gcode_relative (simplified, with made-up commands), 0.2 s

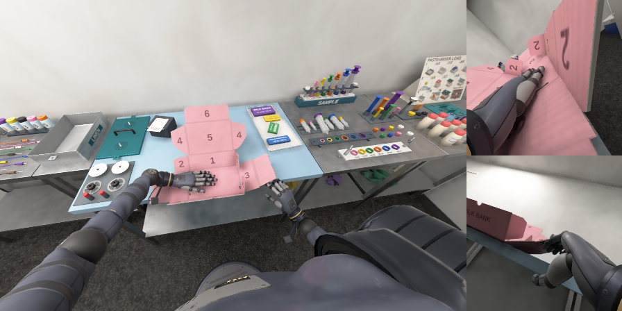R 393 -281 857, 88 37 -31, 32 5 95, 62, tips 15 8 124, 21 85 125, 4 85 125, -12 86 121, -27 88 109. L 519 13 807, -7 -42 -90, 20 88 -42, 29, tips 56 -104 74, 27 -143 97, 4 -153 102, -17 -145 98, -40 -123 85. Base. Head -19 50. Camera 122 -26 1493, 61 -21 -76, -33 -94 0

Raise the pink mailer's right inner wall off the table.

T1 G91 G1 X5.6 Y7.0 Z27.1 A-0.1 B8.6 C1.1 S62.6
T2 G91 G1 X0.0 Y0.0 Z0.0 A0.0 B0.0 C0.0 S14.8
T2 M100 (ring) -0.1 -0.6 -1.7
